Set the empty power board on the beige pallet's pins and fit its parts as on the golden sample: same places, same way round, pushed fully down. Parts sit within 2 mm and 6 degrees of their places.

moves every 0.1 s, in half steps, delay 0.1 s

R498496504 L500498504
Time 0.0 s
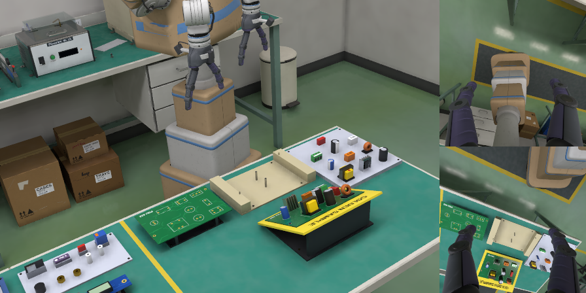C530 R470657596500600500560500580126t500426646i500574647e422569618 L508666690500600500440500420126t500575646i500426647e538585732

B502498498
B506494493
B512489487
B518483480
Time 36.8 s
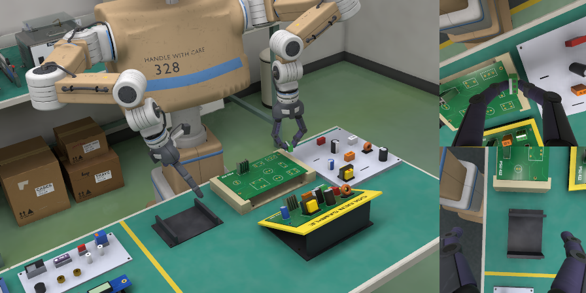C530 R453693544527594520555502416126t500409635i500590636e382619542 L526702594500600500599500516009t500514645i500488646e565605619

L462498499500598500500e466488474
L462498499500598500500
L464498500499594502500
L471504499499578502500
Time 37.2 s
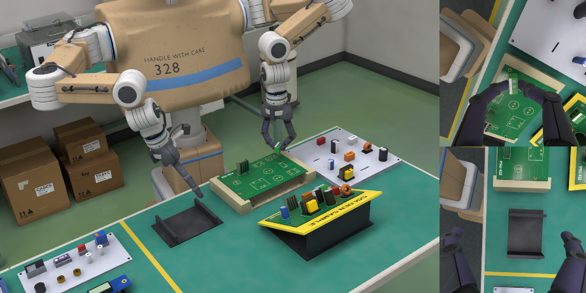C530 R453693544527594520555502416126t500409635i500590636e382619542 L520702594500600501589500455009t500514645i500488646e559603614

L479510501500556500500
L490512502500530500500
L496510503
L499506502
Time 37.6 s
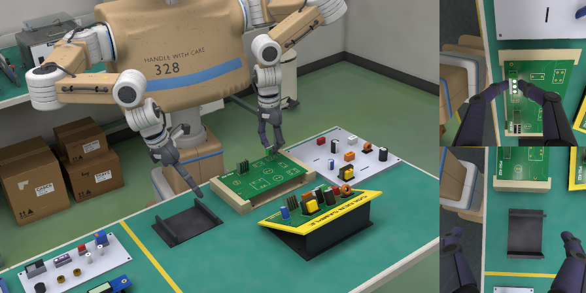C530 R453693544527594520555502416126t500409635i500590636e382619542 L514704593500600501556501417009t500514645i500488646e555604611

hold
hold
hold
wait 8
L499498502498502499500
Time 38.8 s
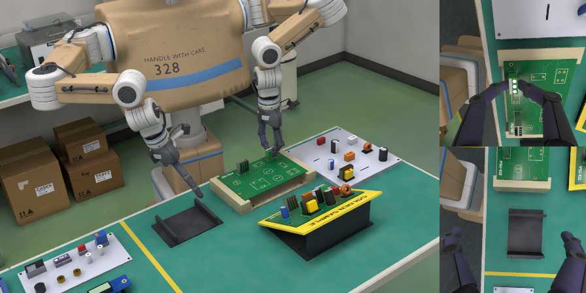C530 R453693544527594520555502416126t500409635i500590636e382619542 L514705593500600501555501417009t500514645i500488646e555605611

L498498504496502498500
L498500504
L498504504
L499508502
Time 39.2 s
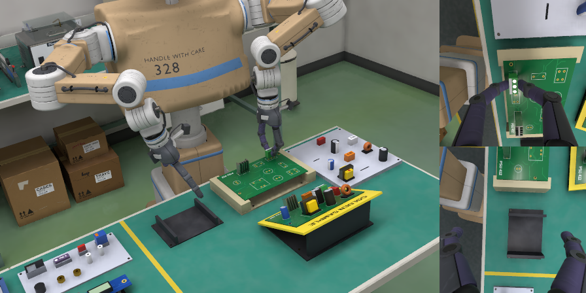C530 R453693544527594520555502416126t500409635i500590636e382619542 L514705593501600499555499416009t500514645i500488646e555605610

L499510502
L499510502
L501508503
hold
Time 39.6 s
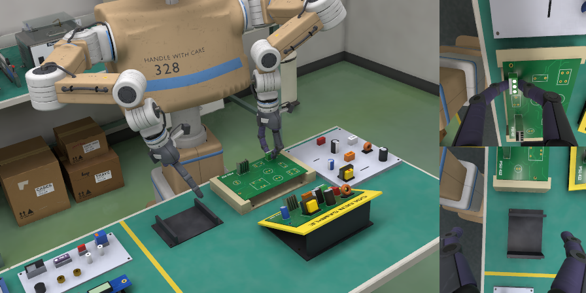C530 R453693544527594520555502416126t500409635i500590636e382619542 L514707593501600499555499416009t500514645i500488646e554607610

L499498502
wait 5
L499496502t500491497i500513495
Lt500498499i500502499
L501496503t500502500i500498500
L501494503t500504500i500497500
